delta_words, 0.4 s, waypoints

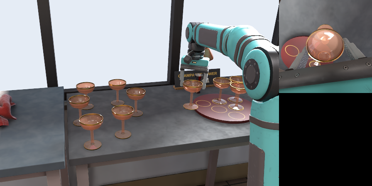R 237 440 1138, 0 100 0, -94 0 33, 85. Camera 600, 1 39 92, 100 -1 0

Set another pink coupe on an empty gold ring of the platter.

R right 122 up 4 away 49 cw 21 close 5
